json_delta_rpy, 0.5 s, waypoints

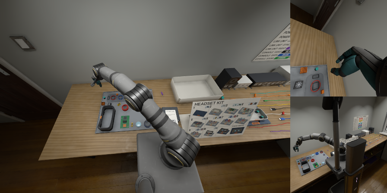R 533 446 984, 1 1 -100, 70 72 1, 11, tips 13 23 105, 13 56 105, 5 36 62. Base. Head -5 55. Camera 12 156 1537, 57 -5 -82, -9 -100 0

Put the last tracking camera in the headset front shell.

{"arm": {"position": {"x": -0.9, "y": -0.5, "z": 0.5}, "grip": 0.13, "thumb": {"thumb_x": -0.1, "thumb_y": 0.0, "thumb_z": 0.0}, "index": {"index_x": 0.1, "index_y": -1.0, "index_z": 0.0}, "middle": {"middle_x": 0.6, "middle_y": 0.4, "middle_z": -1.4}}, "base": {"forward": 8.2, "left": 25.5, "turn_left": -0.1}}
